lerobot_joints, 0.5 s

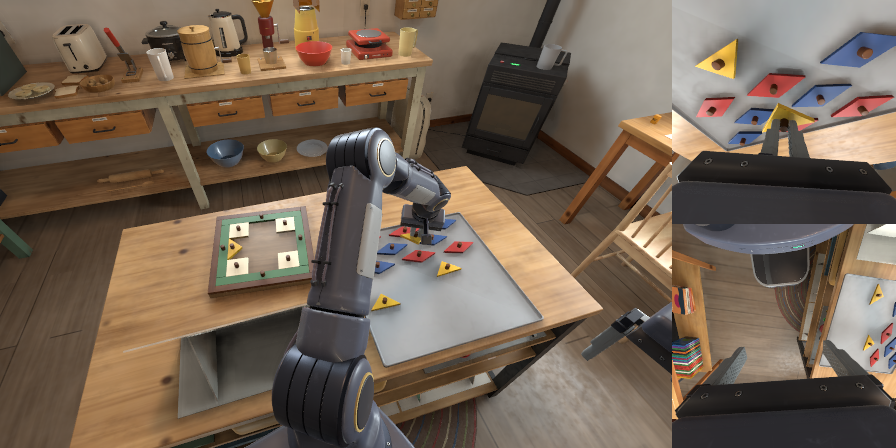R joints -46 24 -4 87 -13 83 45, 377 2 398, 0 0 -100, 0 100 0, 110. L joints 40 46 13 78 -53 38 52, 531 528 93, 20 23 -95, -77 64 0, 12. Torso joints 586. Base. Head 62 46. Camera 11 71 801, 33 61 -72, 88 -47 0
{"right_j1.pos": -45.5, "right_j2.pos": 23.7, "right_j3.pos": -4.2, "right_j4.pos": 87.3, "right_j5.pos": -13.3, "right_j6.pos": 82.8, "right_j7.pos": 44.8, "right_grip.pos": 100, "left_j1.pos": 40.0, "left_j2.pos": 46.2, "left_j3.pos": 12.7, "left_j4.pos": 77.8, "left_j5.pos": -52.7, "left_j6.pos": 37.9, "left_j7.pos": 52.4, "left_grip.pos": 11, "t1.pos": 586.2, "forward.pos": 0.0, "left.pos": 0.0, "turn_left.pos": 0.0, "pan.pos": 61.7, "tilt.pos": 45.9}

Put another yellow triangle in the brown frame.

{"right_j1.pos": -45.6, "right_j2.pos": 23.8, "right_j3.pos": -4.2, "right_j4.pos": 87.2, "right_j5.pos": -13.3, "right_j6.pos": 82.8, "right_j7.pos": 44.8, "right_grip.pos": 100, "left_j1.pos": 57.6, "left_j2.pos": 39.9, "left_j3.pos": 17.0, "left_j4.pos": 84.1, "left_j5.pos": -49.0, "left_j6.pos": 32.0, "left_j7.pos": 37.4, "left_grip.pos": 7, "t1.pos": 585.9, "forward.pos": -0.1, "left.pos": 0.1, "turn_left.pos": 0.0, "pan.pos": 61.7, "tilt.pos": 46.0}
